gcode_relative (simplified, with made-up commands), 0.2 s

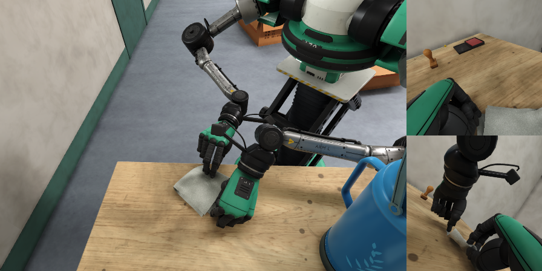R 570 45 928, 68 26 -69, 64 24 73, 0, tips 17 43 123, 23 57 125, 6 54 124, -10 43 56, -22 42 51. L 638 128 912, 29 -30 -91, -81 -58 -7, 0, tips 21 -44 80, 17 -47 124, 6 -44 74, -10 -40 66, -22 -39 60. Camera 799 320 1464, -41 -53 -74, -75 65 -5

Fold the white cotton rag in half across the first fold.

T1 G91 G1 X0.0 Y0.0 Z0.0 A0.0 B0.0 C0.0 S0.3
T2 G91 G1 X-0.4 Y-0.1 Z0.4
T2 M100 (index) 0.0 1.4 -0.9
